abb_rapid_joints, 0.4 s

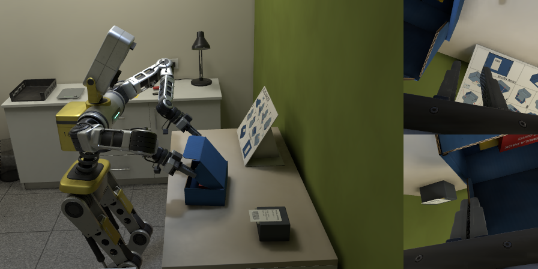R joints 103 29 -127 135 -159 87 124, 443 -112 142, 85 -1 -53, 3 100 2, 2. L joints 114 50 -123 140 -139 74 114, 432 179 178, 72 2 -69, -16 98 -14, 30. Torso joints 397. Base. Camera 682 -1720 1059, -11 90 -41, 99 11 -3
T_ROB_R: MoveAbsJ [102.7,29.5,-126.9,134.5,-159.0,86.8,124.2], vmax, fine, tool0;
T_ROB_R: g_MoveTo 1.9;
T_ROB_L: MoveAbsJ [114.0,50.4,-122.9,139.8,-139.2,73.9,113.9], vmax, fine, tool0;
T_ROB_L: g_MoveTo 29.9;
Set_torso [397.3];
Set_base [0.0,0.0,0.0];

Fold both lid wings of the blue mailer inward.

T_ROB_R: MoveAbsJ [102.4,29.2,-127.0,134.3,-159.2,86.9,124.3], vmax, fine, tool0;
T_ROB_R: g_MoveTo 0.0;
T_ROB_L: MoveAbsJ [118.9,46.8,-107.7,117.8,-92.2,77.6,100.2], vmax, fine, tool0;
T_ROB_L: g_MoveTo 58.8;
Set_torso [398.3];
Set_base [0.0,-0.1,0.0];
